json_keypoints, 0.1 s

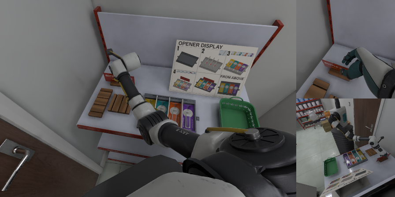R 686 -174 976, 30 40 -86, 80 -60 0, 18, tips 15 31 124, 24 63 126, 6 64 125, -10 41 66, -21 39 59. Base. Head -27 53. Camera 58 -37 1540, 53 -27 -80, -46 -89 0
{"arm": {"points": [649.5, -222.7, 1079.9, 670.5, -162.9, 976.2, 700.7, -185.8, 976.1], "thumb": [14.9, 30.5, 124.1], "index": [23.5, 63.1, 125.7], "middle": [6.4, 63.8, 125.5], "ring": [-9.7, 40.5, 66.2], "little": [-21.1, 38.9, 59.5]}, "base": [0.0, 0.0, 0.000], "head": [-0.479, 0.930]}

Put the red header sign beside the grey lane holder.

{"arm": {"points": [654.0, -223.3, 1072.0, 675.0, -163.5, 968.4, 705.3, -186.4, 968.3], "thumb": [14.9, 31.3, 124.3], "index": [23.6, 62.4, 125.0], "middle": [6.3, 63.8, 125.4], "ring": [-9.7, 40.6, 66.3], "little": [-20.8, 38.9, 59.5]}, "base": [0.0, -0.1, 0.000]}
